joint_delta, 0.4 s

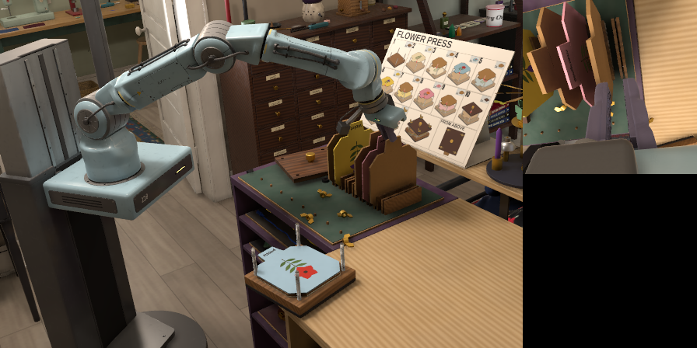R joints -2 59 19 51 -18 63 -63, 782 161 210, 24 29 -92, 82 -57 4, 13. Torso joints 569. Base. Camera 1143 -1207 788, -42 80 -42, 90 42 -10

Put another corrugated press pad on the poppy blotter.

R487498500496504513520500 B500500500
